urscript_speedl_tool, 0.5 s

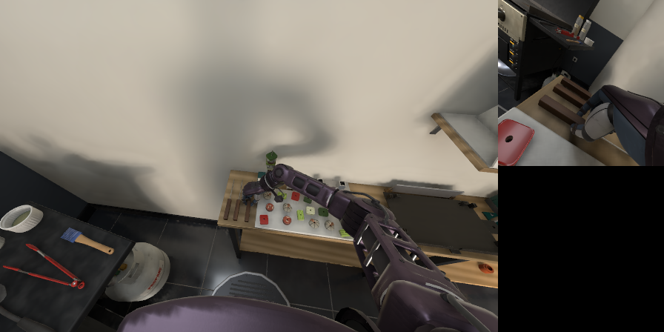R -2 633 303, -14 97 -20, -99 -11 13, 4, tips 13 27 104, 13 50 105, 5 37 59, -8 34 53, -17 33 48. Base. Head 8 52. Camera 647, 0 79 62, 100 0 0

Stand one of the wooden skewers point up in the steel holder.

speedl(in_tool([0.026, -0.002, -0.091, 0.01, -0.07, -0.01]), a=5)
rq_move(255)
set_thumb([0.004, 0.018, -0.008])
set_index([0.004, -0.018, -0.010])
set_middle([0.000, 0.000, -0.006])
set_ring([0.000, 0.000, -0.005])
set_little([-0.001, 0.002, -0.005])
set_base([0.000, 0.000, 0.000])
set_head([0.00, 0.00])
